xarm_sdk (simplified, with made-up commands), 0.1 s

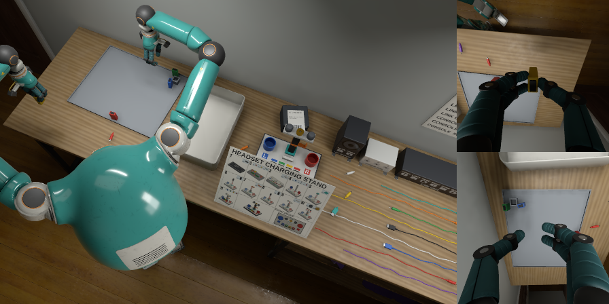R 502 -351 267, -1 -2 -100, -64 77 -1, 27, tips 0 -22 145, 12 23 146, -12 21 146. L 521 137 284, 1 0 -100, 76 65 0, 11, tips 0 15 145, 12 -14 146, -12 -13 147. Base. Camera -486 -82 1492, 34 -24 -91, -48 -87 6
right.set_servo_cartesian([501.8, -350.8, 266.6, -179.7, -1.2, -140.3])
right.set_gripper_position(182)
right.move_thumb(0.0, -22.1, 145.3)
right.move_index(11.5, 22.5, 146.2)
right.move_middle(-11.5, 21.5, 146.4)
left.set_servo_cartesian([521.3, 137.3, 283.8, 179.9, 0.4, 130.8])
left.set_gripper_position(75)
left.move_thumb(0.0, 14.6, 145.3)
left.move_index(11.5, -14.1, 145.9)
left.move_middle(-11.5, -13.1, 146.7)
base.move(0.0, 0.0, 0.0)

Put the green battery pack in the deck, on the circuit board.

right.set_servo_cartesian([520.4, -378.4, 219.2, -180.0, -0.9, -140.3])
right.set_gripper_position(137)
right.move_thumb(0.0, -19.7, 144.3)
right.move_index(11.5, 19.8, 145.7)
right.move_middle(-11.5, 18.7, 145.9)
left.set_servo_cartesian([521.2, 137.3, 284.2, 179.9, 0.4, 130.8])
left.set_gripper_position(0)
left.move_thumb(0.0, 3.2, 141.0)
left.move_index(11.5, -4.5, 142.2)
left.move_middle(-11.5, -3.1, 142.8)
